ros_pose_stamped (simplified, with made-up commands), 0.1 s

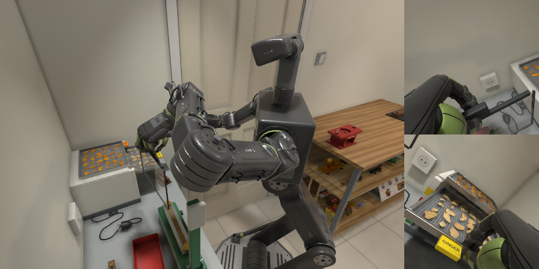R 573 -88 170, 35 25 -90, 72 54 43, 0, tips 14 39 123, 23 54 125, 6 54 125, -11 43 56, -22 42 51. L 439 210 408, 26 -14 -96, -71 -70 -9, 7, tips 16 -36 124, 23 -59 125, 7 -58 124, -10 -43 56, -22 -42 51. Base. Camera 135 766 814, 19 -84 -51, -98 -21 -1
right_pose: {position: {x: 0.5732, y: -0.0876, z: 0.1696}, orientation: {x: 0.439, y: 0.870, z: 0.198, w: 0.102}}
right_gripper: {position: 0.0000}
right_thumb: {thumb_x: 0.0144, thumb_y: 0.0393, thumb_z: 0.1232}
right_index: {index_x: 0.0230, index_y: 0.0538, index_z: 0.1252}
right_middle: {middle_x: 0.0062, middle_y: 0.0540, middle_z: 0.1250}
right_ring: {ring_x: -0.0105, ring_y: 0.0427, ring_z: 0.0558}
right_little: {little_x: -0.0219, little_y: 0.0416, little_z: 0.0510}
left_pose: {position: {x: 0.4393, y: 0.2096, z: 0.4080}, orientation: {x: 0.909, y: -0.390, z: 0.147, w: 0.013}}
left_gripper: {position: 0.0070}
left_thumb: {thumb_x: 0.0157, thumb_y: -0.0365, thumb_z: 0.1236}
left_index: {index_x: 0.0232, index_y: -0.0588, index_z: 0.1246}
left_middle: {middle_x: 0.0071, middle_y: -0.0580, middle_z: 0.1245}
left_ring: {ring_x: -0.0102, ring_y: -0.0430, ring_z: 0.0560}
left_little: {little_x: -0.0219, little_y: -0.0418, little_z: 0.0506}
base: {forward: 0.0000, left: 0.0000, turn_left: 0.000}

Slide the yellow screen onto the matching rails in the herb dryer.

right_pose: {position: {x: 0.6061, y: -0.0673, z: 0.1703}, orientation: {x: 0.436, y: 0.871, z: 0.201, w: 0.105}}
right_thumb: {thumb_x: 0.0195, thumb_y: 0.0805, thumb_z: 0.0981}
right_index: {index_x: 0.0176, index_y: 0.0281, index_z: 0.1103}
right_middle: {middle_x: 0.0040, middle_y: 0.0293, middle_z: 0.1072}
right_ring: {ring_x: -0.0107, ring_y: 0.0430, ring_z: 0.0553}
right_little: {little_x: -0.0212, little_y: 0.0408, little_z: 0.0518}
left_pose: {position: {x: 0.4390, y: 0.2099, z: 0.4086}, orientation: {x: 0.909, y: -0.390, z: 0.148, w: 0.014}}
left_gripper: {position: 0.0000}
left_thumb: {thumb_x: 0.0169, thumb_y: -0.0535, thumb_z: 0.1174}
left_index: {index_x: 0.0220, index_y: -0.0511, index_z: 0.1218}
left_middle: {middle_x: 0.0053, middle_y: -0.0499, middle_z: 0.1209}
left_ring: {ring_x: -0.0106, ring_y: -0.0425, ring_z: 0.0556}
left_little: {little_x: -0.0215, little_y: -0.0418, little_z: 0.0505}
base: {forward: -0.0002, left: 0.0000, turn_left: 0.000}
